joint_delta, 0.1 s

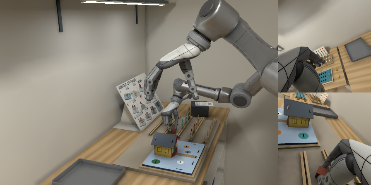R joints 23 29 16 69 57 -88 -45, 603 -463 844, -18 19 -97, 81 59 -3, 7, tips 16 34 134, 17 67 135, 7 47 80, -11 44 70. L joints 56 66 -35 133 61 -96 68, 589 251 1248, 0 0 -100, -100 0 0, 104, tips 9 10 133, 25 -112 135, 6 -113 135, -11 -113 131. Torso joints 850. Base. Camera 575 996 1465, 14 -95 -27, -99 -13 -3

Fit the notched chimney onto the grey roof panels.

R500500500500500500500493t500505499i501495499m500500496r500500497 B500500500
